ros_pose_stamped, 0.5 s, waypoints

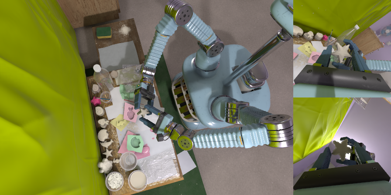R 527 88 214, 33 91 24, -63 40 -67, 69. L 524 108 224, 64 -73 -22, -53 -64 56, 58. Camera 562 266 1118, -7 -25 -97, -97 25 0
right_pose: {position: {x: 0.5275, y: 0.0878, z: 0.2139}, orientation: {x: -0.516, y: 0.338, z: 0.182, w: 0.766}}
right_gripper: {position: 0.0688}
left_pose: {position: {x: 0.5242, y: 0.1084, z: 0.2241}, orientation: {x: 0.777, y: -0.090, z: 0.463, w: 0.417}}
left_gripper: {position: 0.0583}

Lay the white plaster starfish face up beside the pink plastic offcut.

right_pose: {position: {x: 0.5231, y: 0.0795, z: 0.2119}, orientation: {x: -0.519, y: 0.336, z: 0.178, w: 0.766}}
right_gripper: {position: 0.0755}
left_pose: {position: {x: 0.5238, y: 0.1091, z: 0.2235}, orientation: {x: 0.776, y: -0.087, z: 0.462, w: 0.420}}
left_gripper: {position: 0.0524}
